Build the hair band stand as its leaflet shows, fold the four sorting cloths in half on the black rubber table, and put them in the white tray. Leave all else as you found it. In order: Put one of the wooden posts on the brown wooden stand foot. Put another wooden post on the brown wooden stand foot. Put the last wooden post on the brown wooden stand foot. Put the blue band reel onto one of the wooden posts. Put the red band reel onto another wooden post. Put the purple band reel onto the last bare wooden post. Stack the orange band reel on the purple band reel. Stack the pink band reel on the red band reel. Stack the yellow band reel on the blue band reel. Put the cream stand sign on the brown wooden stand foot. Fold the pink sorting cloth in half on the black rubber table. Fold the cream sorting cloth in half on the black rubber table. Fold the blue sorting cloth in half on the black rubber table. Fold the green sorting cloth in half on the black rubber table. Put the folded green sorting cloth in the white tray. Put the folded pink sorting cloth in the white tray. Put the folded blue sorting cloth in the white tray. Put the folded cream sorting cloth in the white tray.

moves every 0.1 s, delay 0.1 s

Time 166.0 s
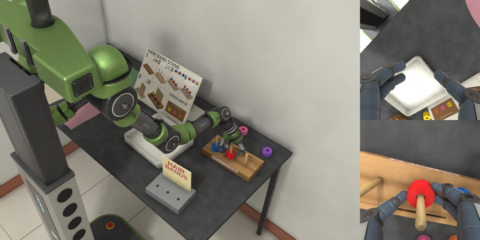C543 R561845549500600499407500537039t500471644i512527646m488528646e484764499 L421808589500600500499500600050t500534645i512467646m488467646e349776531

hold
hold
hold
hold
R499499499t500507499i500494499m500494499
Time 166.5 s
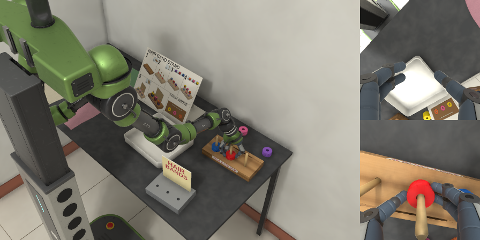C543 R561847549500600499407500537039t500471645i512527646m488528646e485764500 L421808589500600500499500600050t500534645i512467646m488467646e349776531

Rt500502500i500498500m500498500
Rt500499500i500501500m500501500
Rt500498500i500502500m500502500
Rt500497500i500503500m500503500
Rt500496500i500504500m500504500
Rt500495500i500507500m500505500
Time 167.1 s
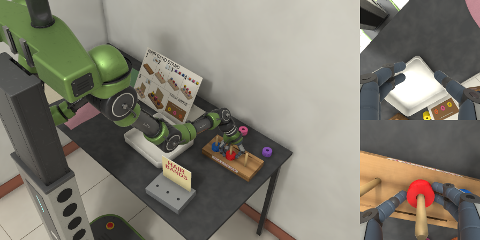C543 R561847549500600499407500537044t500469645i512529647m488530646e485764500 L421808589500600500499500600050t500534645i512467646m488467646e349776531

hold
Rm500503500
hold
hold
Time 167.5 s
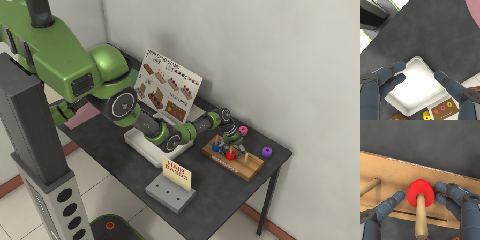C543 R561847549500600499407500537054t500464645i512535647m488535646e485764500 L421808589500600500499500600050t500534645i512467646m488467646e349776531

hold
R499496499
R499491499t500498500i500502500m500502500
R499482499
R499473500t500497500i500502500m500503500
R499464500
